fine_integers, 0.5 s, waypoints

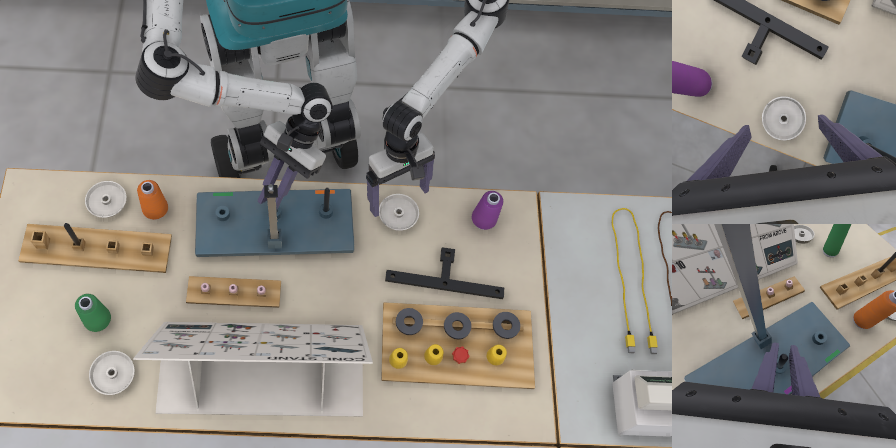R 510 -172 100, 31 -48 -82, -84 -55 0, 19. L 567 109 68, 17 3 -99, 18 -98 0, 116. Base. Camera 1273 -324 1677, -39 16 -91, 30 95 4
50977,-17194,10025,24204,-13132,7617,1914,56709,10868,6782,-31010,-2878,-2679,11600,0,0,0

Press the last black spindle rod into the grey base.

50685,-16672,11007,24220,-13091,7588,3571,56692,10872,6782,-31009,-2881,-2684,11600,-2,-1,0
